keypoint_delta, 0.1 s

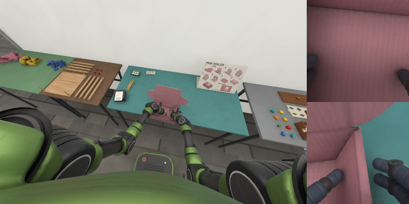R 222 897 449, 25 71 66, 95 -3 -32, 38, tips 0 -27 144, 12 28 146, -12 28 146. L 64 929 454, 6 95 31, 96 2 -28, 108, tips 0 63 145, 12 -61 147, -12 -64 145. Base. Camera 1748, 0 85 53, 100 0 0

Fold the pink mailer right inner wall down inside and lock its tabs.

R503506518502516480491516484t500504500i500497500m500498500 L499511499495500502503499499t500499501i500500500m500503502 B500500500
